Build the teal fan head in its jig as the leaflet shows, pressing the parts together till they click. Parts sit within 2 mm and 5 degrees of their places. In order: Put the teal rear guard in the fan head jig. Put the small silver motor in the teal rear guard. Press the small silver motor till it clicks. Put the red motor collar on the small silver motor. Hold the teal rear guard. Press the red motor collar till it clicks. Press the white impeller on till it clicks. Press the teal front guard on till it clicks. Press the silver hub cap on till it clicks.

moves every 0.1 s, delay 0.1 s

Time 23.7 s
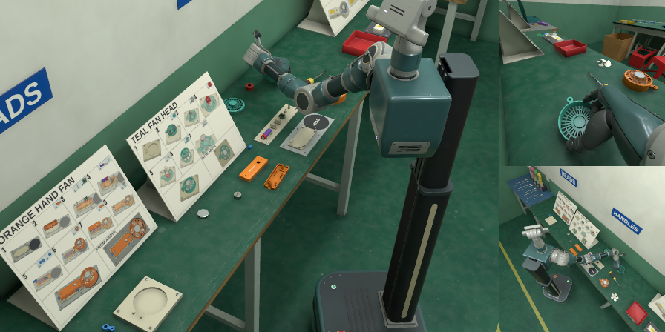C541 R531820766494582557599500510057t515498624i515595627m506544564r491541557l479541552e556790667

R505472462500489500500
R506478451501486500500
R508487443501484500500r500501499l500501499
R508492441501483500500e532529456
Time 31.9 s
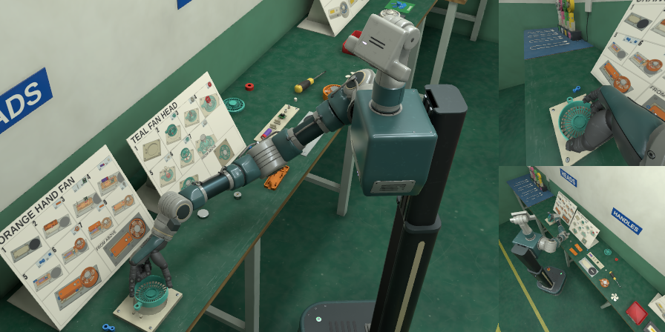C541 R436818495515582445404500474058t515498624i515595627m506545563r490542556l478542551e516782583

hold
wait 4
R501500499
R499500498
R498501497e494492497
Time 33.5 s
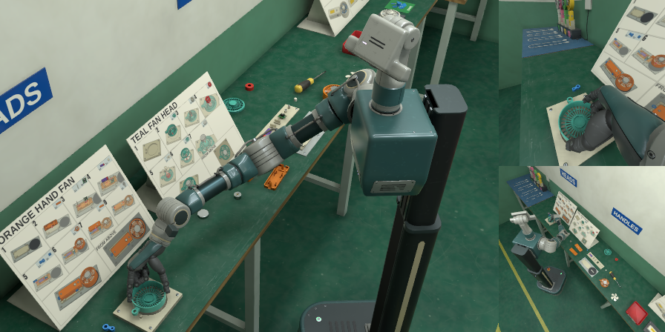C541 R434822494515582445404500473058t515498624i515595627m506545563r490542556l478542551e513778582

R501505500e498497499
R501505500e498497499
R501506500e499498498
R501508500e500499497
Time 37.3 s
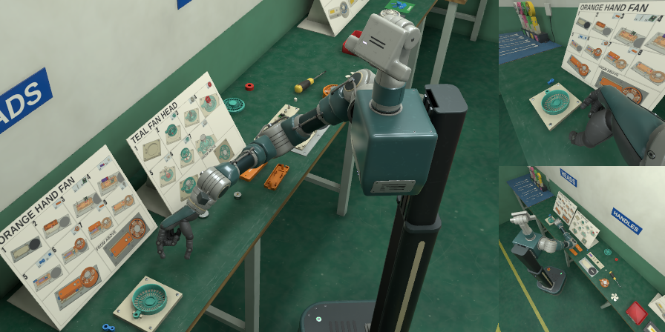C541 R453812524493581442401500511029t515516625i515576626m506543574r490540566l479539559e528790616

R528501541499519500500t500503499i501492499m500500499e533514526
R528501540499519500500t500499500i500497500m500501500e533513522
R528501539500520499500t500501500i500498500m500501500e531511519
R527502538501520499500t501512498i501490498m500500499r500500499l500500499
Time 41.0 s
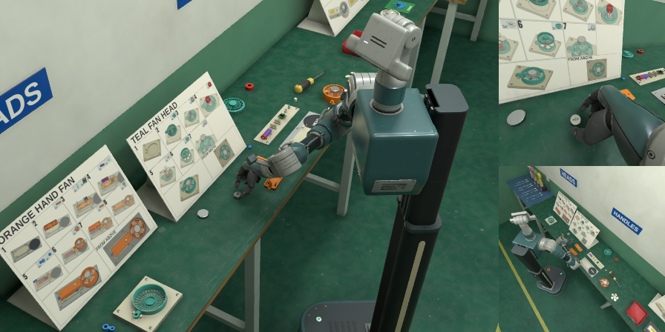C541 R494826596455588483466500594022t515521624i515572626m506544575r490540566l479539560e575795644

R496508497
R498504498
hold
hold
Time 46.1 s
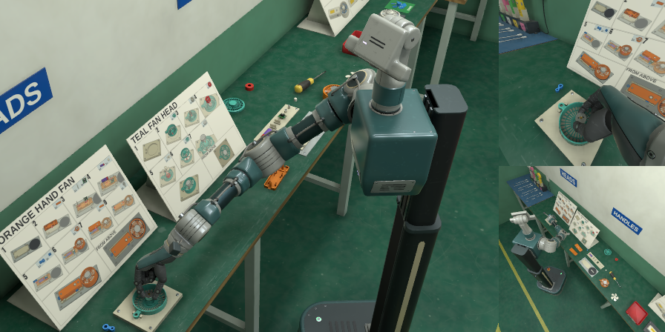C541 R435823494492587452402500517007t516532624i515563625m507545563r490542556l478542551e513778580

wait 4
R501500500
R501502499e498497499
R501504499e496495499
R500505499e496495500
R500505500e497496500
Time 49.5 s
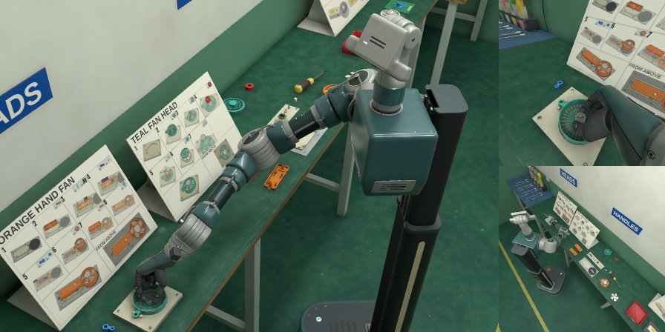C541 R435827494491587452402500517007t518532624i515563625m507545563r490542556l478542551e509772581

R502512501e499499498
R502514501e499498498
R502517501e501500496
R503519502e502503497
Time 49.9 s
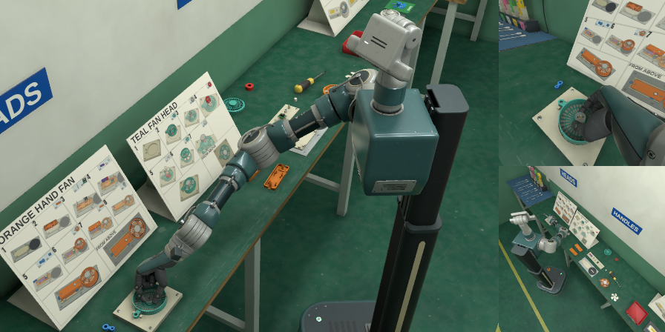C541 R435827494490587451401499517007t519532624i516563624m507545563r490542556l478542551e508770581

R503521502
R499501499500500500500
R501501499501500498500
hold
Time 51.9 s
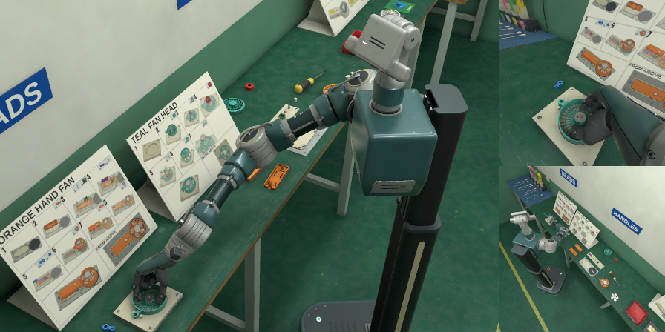C541 R435827494491587452401500517021t517523624i515575625m507543572r490540564l478540556e508770582

Ri500497501
Ri500496500
Rt500504499i500495499
Rt500512498i501489498m500500497r500500497l500500498
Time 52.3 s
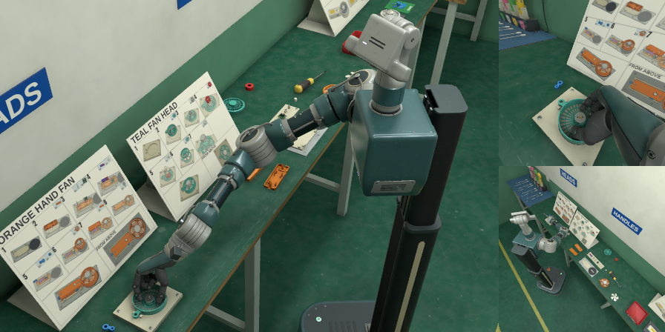C541 R435827494491587452401500517019t516524624i515572625m507543574r490540566l479539559e508770582

R501498500t500513497i501489498
R501496500t501511498i501491498m500500497r500500497l501500497
R500495500t500492501i499505501m500500502r500500502l500500502
Rt500490501i499506501l500500502
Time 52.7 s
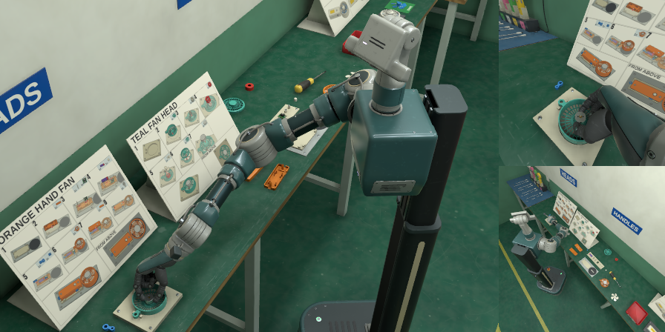C541 R435826494492587452401500517009t516531623i516566624m507543571r491540563l479539557e508770582

R501498500t499490501i499506501
Rt499497501i499502501m499501501l500500501
Rt500501500i500499500
R501499500t500506500i500496500m500500501
R501497500t500507500i500493500
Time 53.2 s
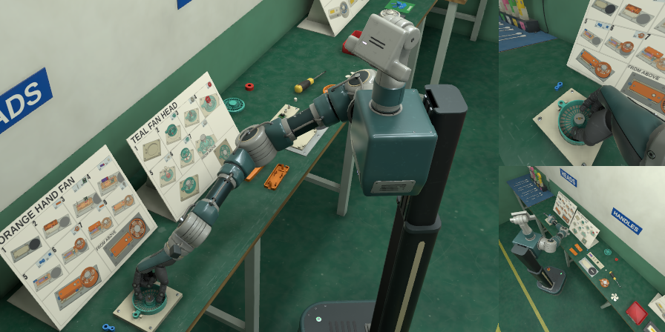C541 R435825494491587452401500517021t515522625i515572626m506544574r490540566l479539559e508770583

R501496499
R501497499t500505500i500494500
Rt500506498i501492498m500500499
Rt502517495i503482494m500500497r500500498l500500498
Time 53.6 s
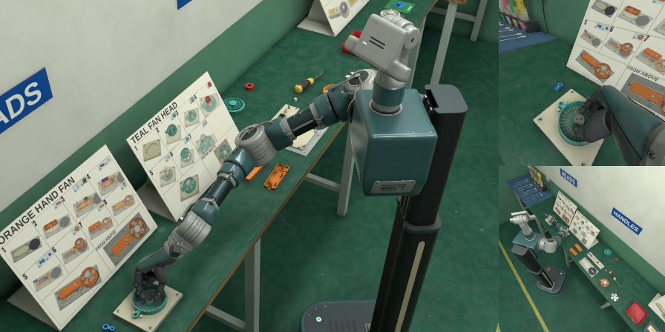C541 R435824494491587452401500517010t515529625i515564626m507543574r490540566l479539560e507769583

Rt501514496i502485495r500500497l501500497
R502500500t500506498i501494498m500500497
R502499500t500506498i501494498m500500497r500500497l501501497
R501497500m500500497r499500497
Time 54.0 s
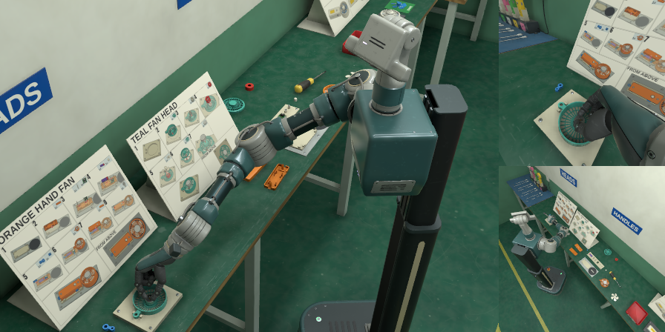C541 R435824494491587452401500517001t516535623i516558624m507543571r491540563l479539557e507769583

R501495500t499501500i500499500m500500497l500500498
R501495501t500499500i499500500m500500497r500500497l500500498
Ri500501500r500501498l500501498
Rt500501500l500501500
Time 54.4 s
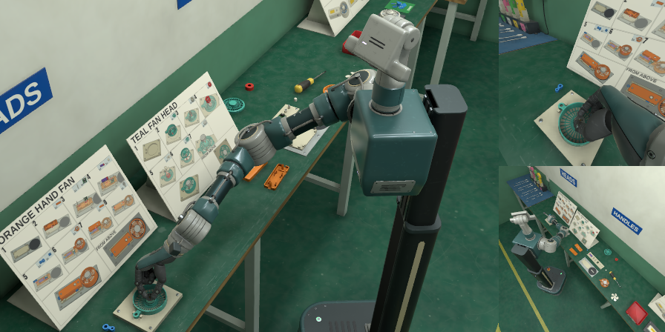C541 R435823494491587452401500517001t516534623i516558624m507544567r490540559l479540554e507769584

R501499499i500499500m500500501r500501501
Rt500507498i501493498
Rt499499501i499502501m499500508r500499507l500498506
Rt500501500i500501500m499500507
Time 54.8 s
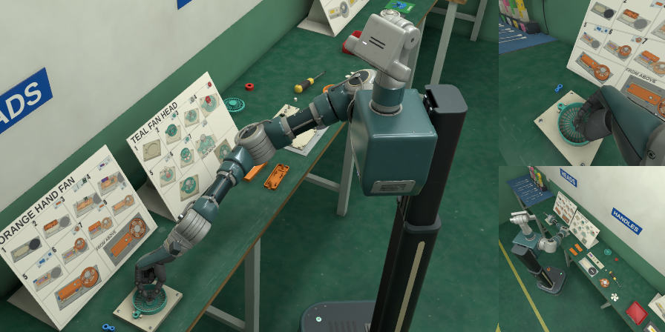C541 R435823494491587452401500517000t516538622i517554623m507543568r490541560l479541554e507769584

Rt502516494i503486494m500500502r500500502l500500502
Rt500500501i500500501m500500501r500500501l501500501
Rt500504499i500497499m500500499r500500499l501500500
Rt500498501i499503501l500500499
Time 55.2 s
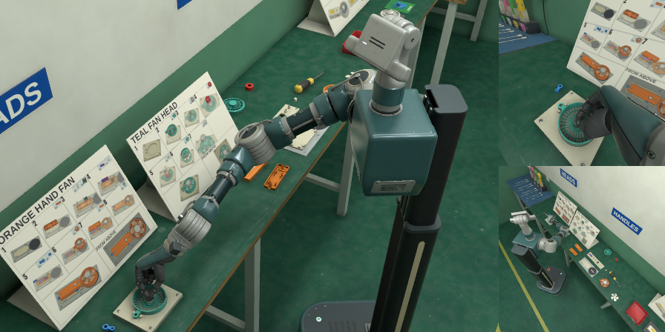C541 R435822494491587452401500517000t516541622i517553623m506543573r490540565l479539559e507769584

R501499500i500501500l500500499
R501497500t500501500i501500500
R501496500t500500499r500500501l500500501
Rt500496500i500503500m500500501
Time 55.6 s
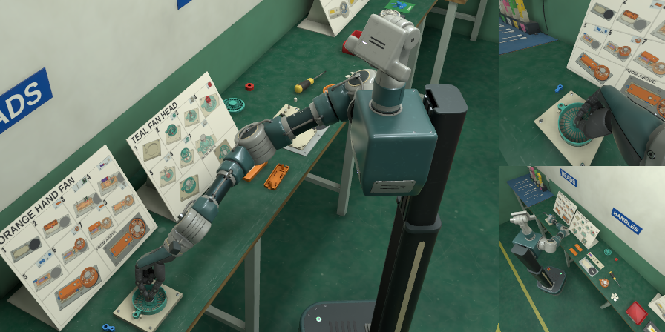C541 R435822494491587452401500517000t516541622i518553623m506543572r490540564l479539558e507769584

Rt499493501i498506501
Rt499493502i498507502r500500501
Ri498505502m500500501
R501500499t500501501i499500501
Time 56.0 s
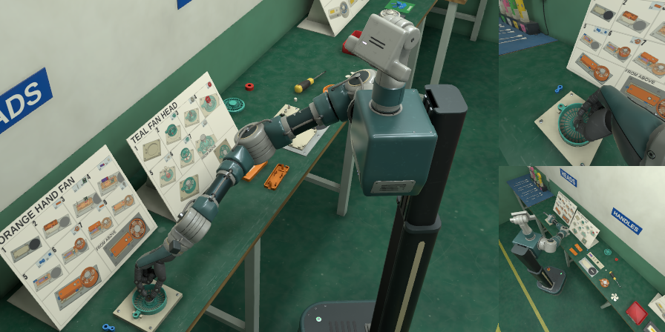C541 R435822494491587452401500517003t515534624i516560625m506543574r490540566l478539559e507768584

R500501499i500498500
R500503499t502516495i503485495m500500498r500500498l501500499
R501505499t500501500i500499500m500500501r499500500l501500501
R501506499t501510497i501491497m500500499r500500499l500500499
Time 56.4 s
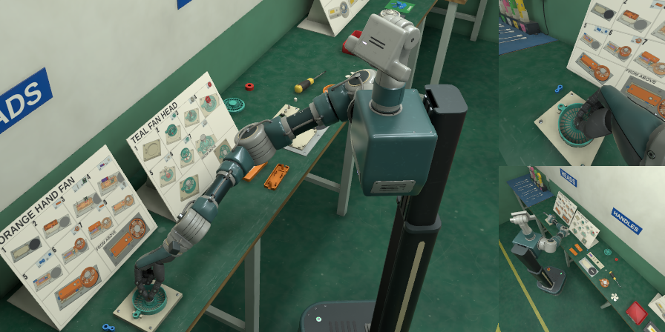C541 R434822494491587452401500517000t516542622i517552623m506543573r490540565l479539559e507769583

R501507500t500503499i500497499m500500497r500500497l500500498
R501507500t500506498
R501508502t499506498i501496499m500500497r500500497l501500497
R501510502t499506498i501494498m500500497r500501498
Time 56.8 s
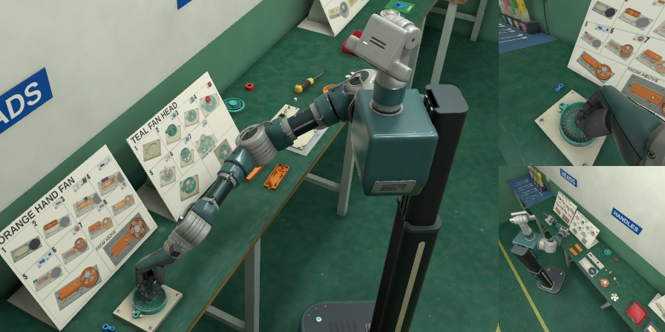C541 R435824493491587451401499517000t517542622i517552623m506543570r490540562l479539556e508769582

R500512502t499507498i501493497m500500497r500501497l500501498
R501515502t498508497i501493497m500500497l500501498
R501516503t499506498i501495498m500500497r500501497l500501498
R501518503502501499500t498505499m500500497l500501498
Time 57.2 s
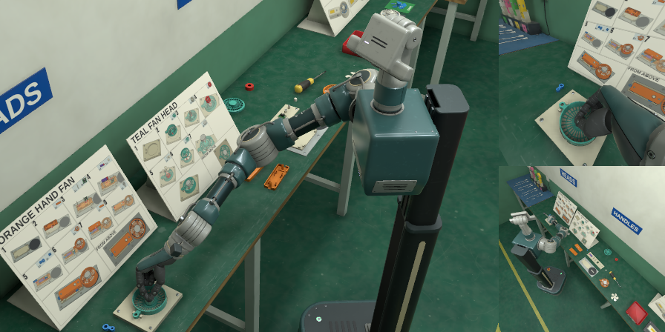C541 R435824494491586451401499516000t518543622i518551623m506544566r490541559l479540553e508770582

R501521503t498504499i500496499m500500497r500501498l500501498
R499501499500500500500i500497499m500501498r499501498
R499501500501500499500t497503499l500501499
Rm500501499
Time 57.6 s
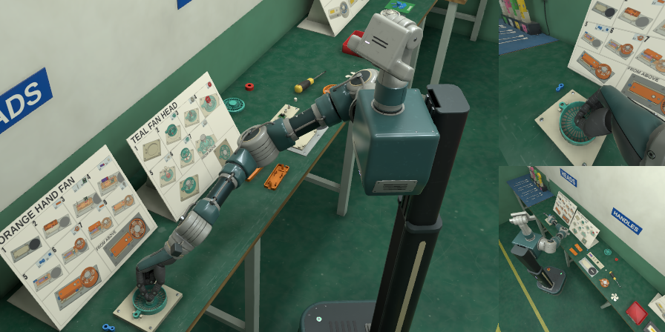C541 R434824493492587451401499516000t518543622i518550623m506544563r490542556l478542551e508770582

Rr500501499
hold
hold
R501501502501501500500
R501500503t498501500i500499500m500500501r500500501
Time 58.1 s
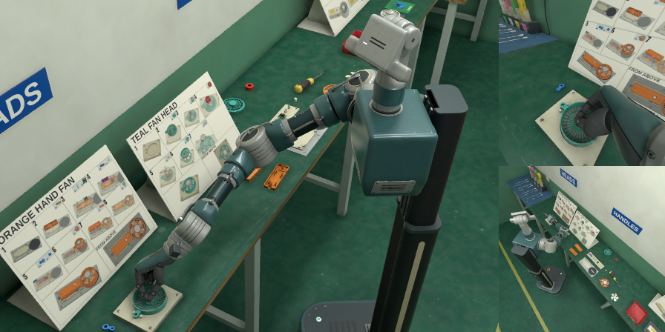C541 R435824493492587451401500516000t518543622i518551623m506545563r490543556l478542551e508770582

Rt497495501i499505501m500499505r500498504l501498503
R500498503t497489502i498510502m500499509r500497508l501498506
R500497502t497488502i498511502m500499509r500499505l501498507
Rt497489501i498510501r500500503
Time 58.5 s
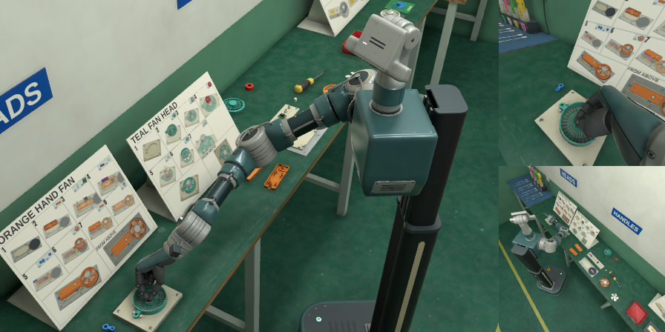C541 R434824494491587452401500517000t517537624i516557625m506544570r490540562l479540556e508770583

Rt498493501i499504501r500500502
Rt500499500i500501500m500500501r500499503l500500501
Rt500501500r500500502
Rt500502500
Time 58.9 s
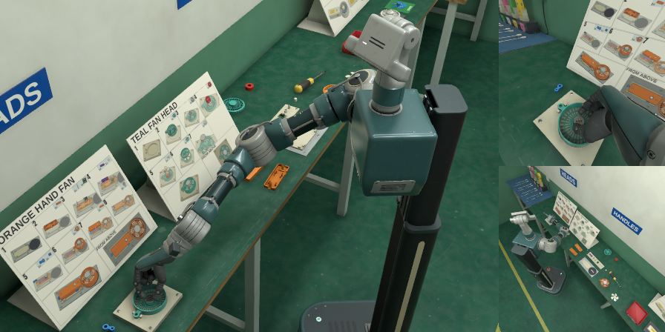C541 R434823494491587452401500517008t515530624i516563625m506544574r490540565l479539559e508770583

Rr500500501
R502495500
R502487501
R505479509500501500500t500494500i499506500
R511476521500502499500t500488500i499511500e495493528
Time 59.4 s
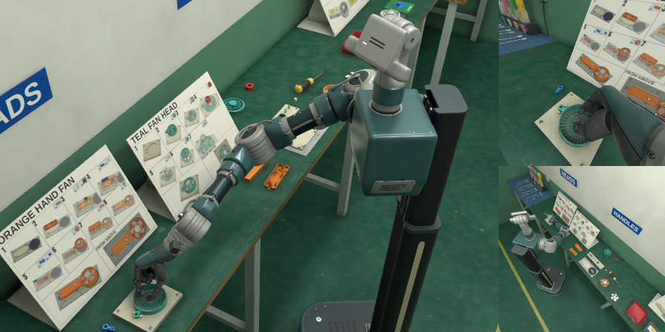C541 R435819495491587452402499517010t515530625i515564625m506544574r490540566l479539559e507769585

R517479536500504499500t500486500i500514500e498495542
R522484546500505500500e503500550
R525490551500506500500e509504553
R527495553500506500500i500501500e513505552
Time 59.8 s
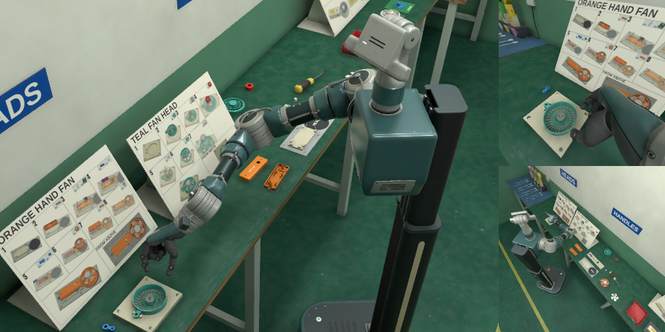C541 R442812509488587452403500523029t515517625i515578625m506544574r490540566l479539559e507768599

R527498553500507499500e517504551
R527500553500507500500e520503549
R526501553499508500500e523502548
R526501553499508500500e526500547
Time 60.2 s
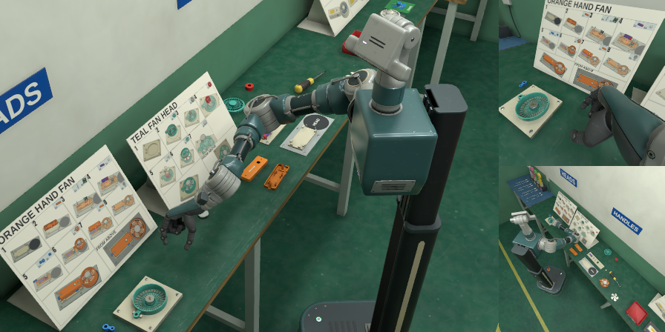C541 R453811534482587453406499534030t515516625i515578625m506544574r490540566l479539559e516769625

R527501553499508500500e529499546
R527501553499508500500e531496545
R527501553499509500500e534494544
R526501553498510500500e536490542
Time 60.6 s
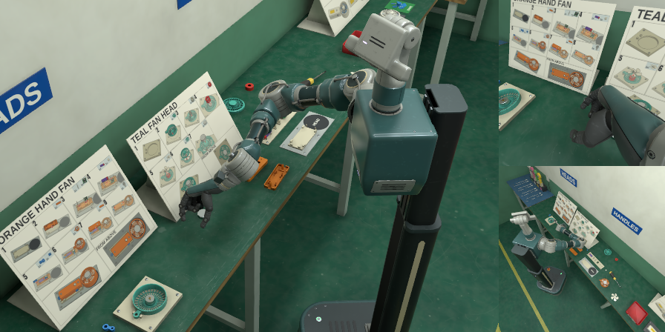C541 R462811553477586454410500543030t515516625i515578625m506544574r490540566l479539559e525769639

R526501553498510501500e538487540
R526501552498509501500e540484539
R526500552499509501500e541480536
R526500552499510501500e542476533
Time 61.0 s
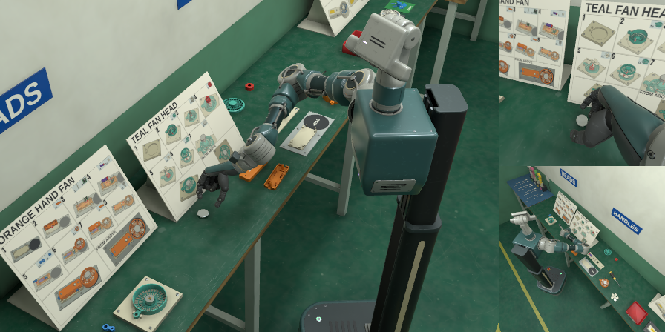C541 R473811575470584455417500555030t515516625i515578625m506544574r490540566l479539559e540764656

R527500552499510501500e542472530
R527500552499511501500e542468528
R526500552499511501500
R526500552499510501500
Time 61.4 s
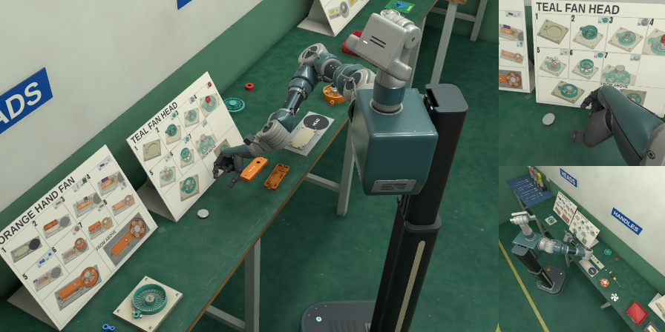C541 R483811597462583458426500567030t515516625i515578625m506544574r490540566l479539559e557753668

R526500552500510500500
R526500553500511500500
R524500553500511500500
R522500553501510499500
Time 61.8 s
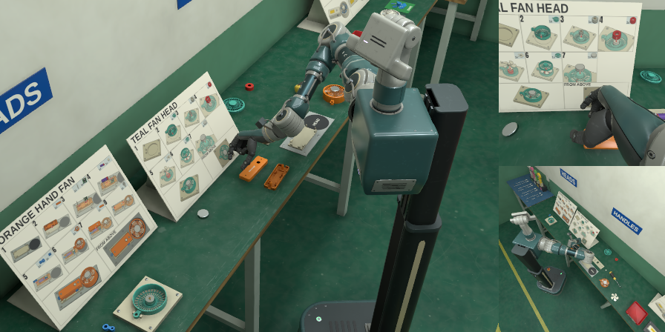C541 R494811621455582464438500578030t515516625i515578625m506544574r490540566l479539559e576733675

R519499554501510498500
R517499555501511498500
R515499556501511499500
R512499556502510498500
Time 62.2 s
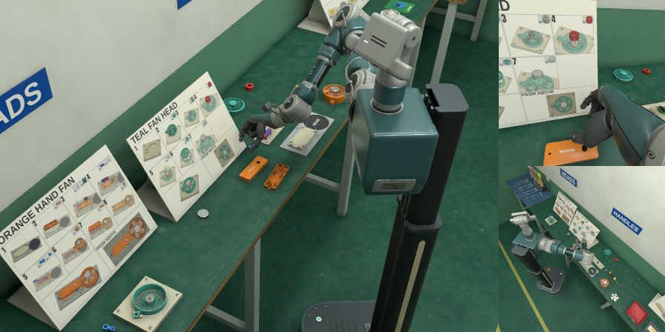C541 R501811644452583472450501586030t515516625i515578625m506544574r490540566l479539559e584719675

R509499557502510498500
R507499557502510497500
R505499557501510497500
R504499557501510497500
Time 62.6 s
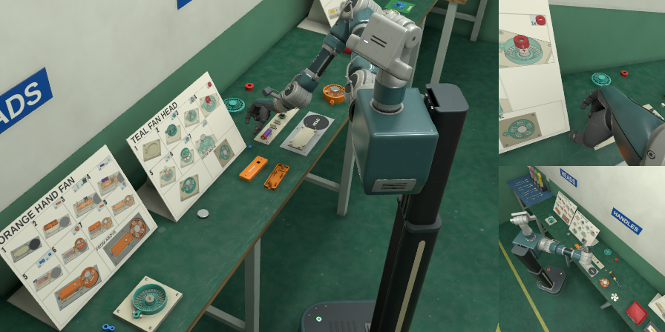C541 R504811668452586480462501593030t515516625i515578625m506544574r490540566l479539559e589711673

R504499557502510497500
R504499557502510497500
R503499557501509498500
R503499557501509498500
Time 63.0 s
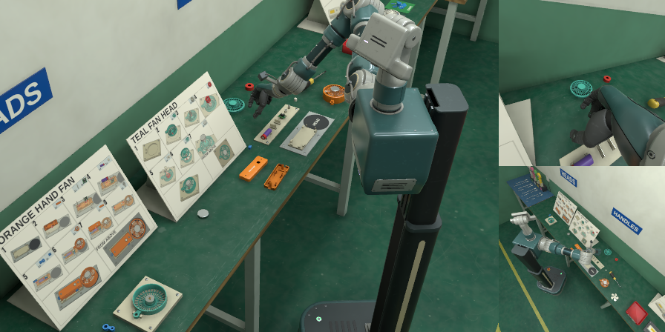C541 R505811689453587487474501596030t515516625i515578625m506544574r490540566l479539559e589709673

R504499557501509498500
R504499556501509498500
R503499557501508498500
R503500557501508498500
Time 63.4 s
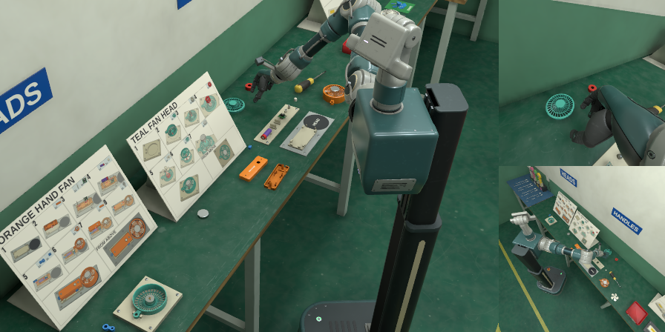C541 R507811713455589493485501599030t515516625i515578625m506544574r490540566l479539559e587709673

R504501557501508499500
R504502556501507500500
R504503553501506500500
R504505547501505499500
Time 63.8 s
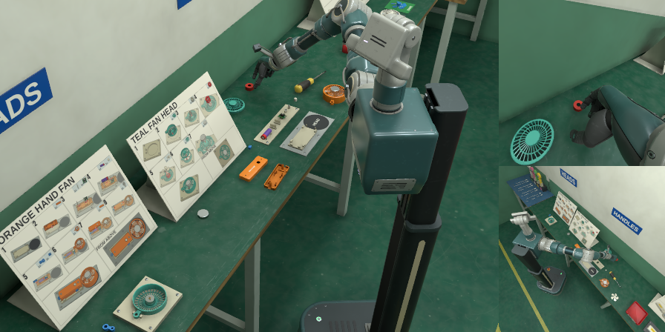C541 R508813740455589498496501600030t515516625i515578625m506544574r490540566l479539559e579717675

R504508535500504499500
R503510522500503500500
R502508510
R502503502501501500500
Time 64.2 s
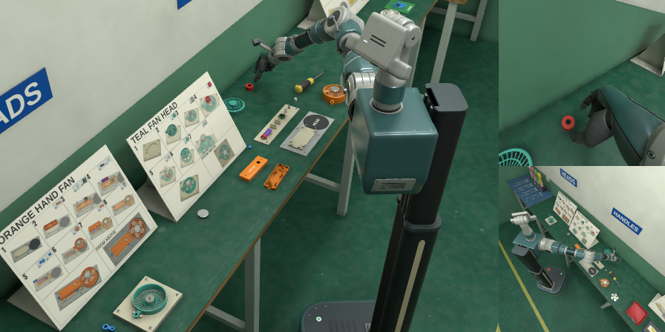C541 R508816751456590499500501600030t515516625i515578625m506544574r490540566l479539559e577725675

hold
R501499496
hold
hold
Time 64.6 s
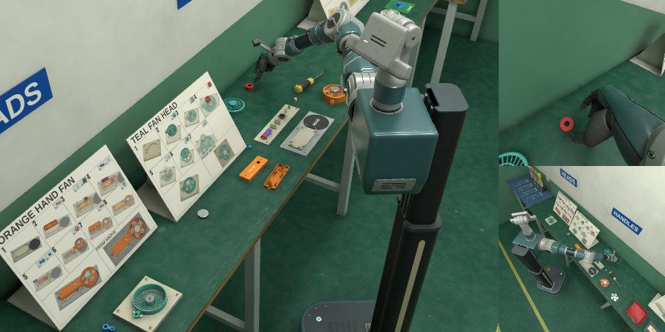C541 R509816751456590500500500600030t515516625i515578625m506544574r490540566l479539559e577727675

hold
R498503496
R495508495
R492514493
R491517494
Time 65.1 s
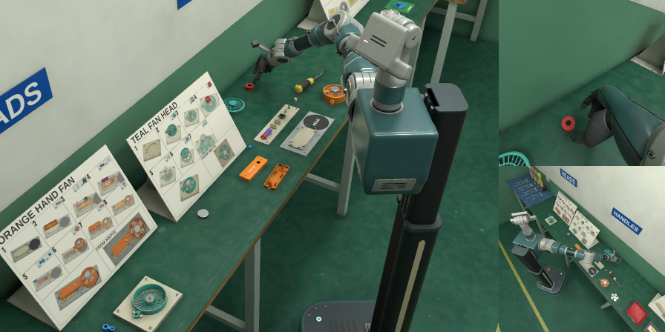C541 R507818751456590500500501600030t515516625i515578625m506544574r490540566l479539559e577729675

R491518494
R492516496
R494512496
R496509497
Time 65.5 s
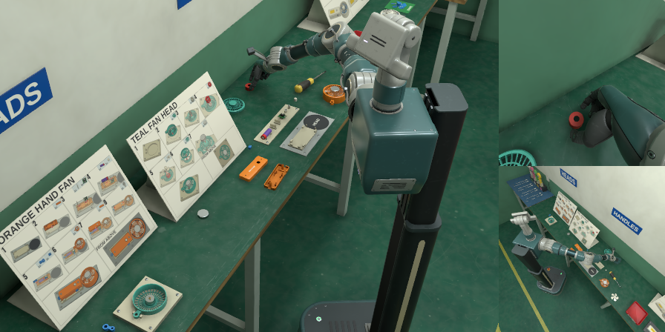C541 R503826750456590500500501600030t515516625i515578625m506544574r490540566l479539559e575741674

hold
hold
hold
R502499497
hold
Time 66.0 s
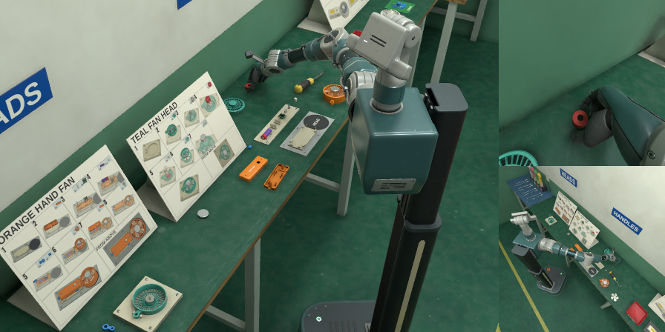C541 R502828750456590500500500600030t515516625i515578625m506544574r490540566l479539559e574743674

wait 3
R501498495
hold
R502497496
hold
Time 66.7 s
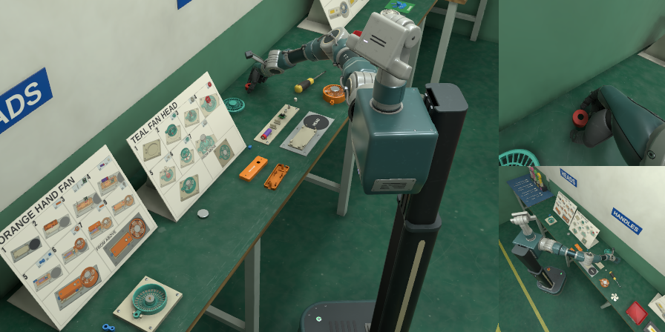C541 R502828749456590500501500600030t515516625i515578625m506544574r490540566l479539559e575742674

hold
R501499497
R501499498
Rt500504500i500498500
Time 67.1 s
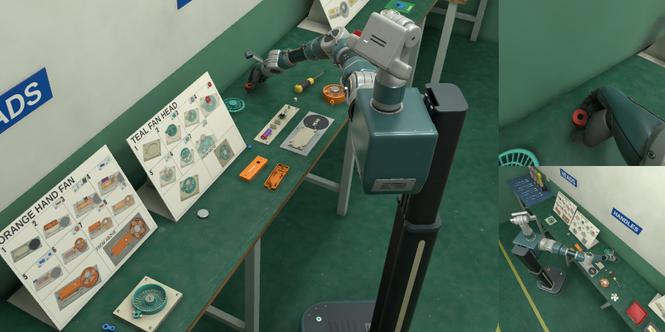C541 R502828749456590500500500600030t515516625i515578625m506544574r490540566l479539559e575742674

R501499498t500509500i500492500
Rt500512500i500488500
Rt500512500i500488500
Rt500511500i500489500
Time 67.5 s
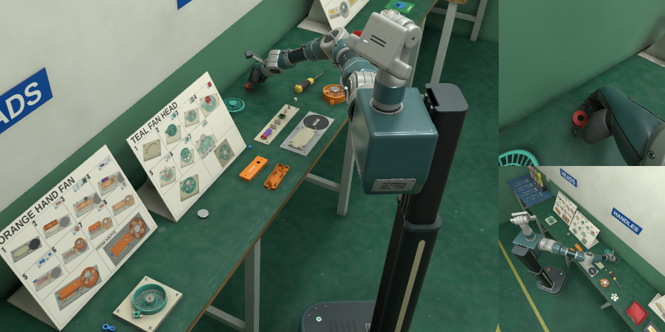C541 R502828750456590500501500600017t515525625i515569626m506544574r490540566l479539559e575742674

Rt501515495i502485495m500500499r500500499l500500499
Rt503530487i505470487m500500497r500500497l500500497
Rt506542479i508460478
Rt505541480i507461480m500500497r500500497l501501497
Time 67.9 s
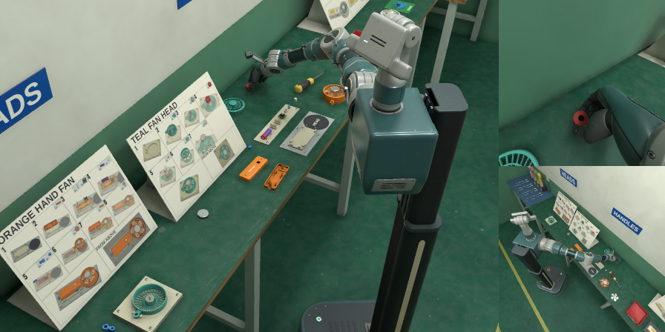C541 R502828750456590500500500600014t515527624i515567625m507544572r490540564l478539557e575742674

Rt505542480i508460479m500500497r500500497
Ri507459479m500500497r500500497l501501498
Rm500500497r500500497l500500498
hold
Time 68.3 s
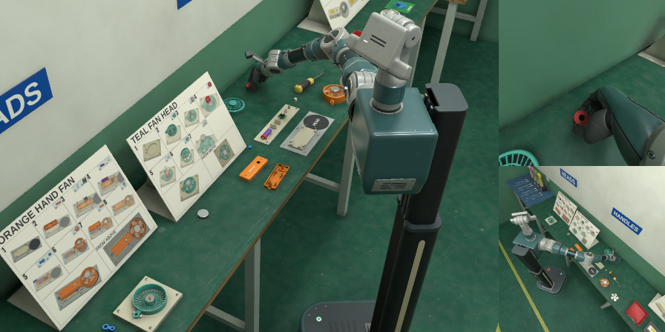C541 R502828750456590500501500600013t514528624i516568625m507544568r490540560l479541554e575742674

R502497497i507458478m500500497r500501497l500500498
R502490497
R501481495t506541480m500500497l500501498
R501471485500499500500m500501498r500501499
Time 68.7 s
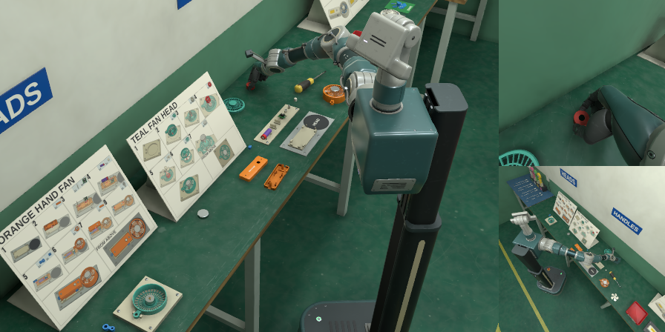C541 R502824749456590500501500600013t514528624i516568625m507544565r490541557l479541552e575739675

R501468472500498500500
R502472456500496500500
R502480444500495500500m500501499r499501499
R503488439499494501500
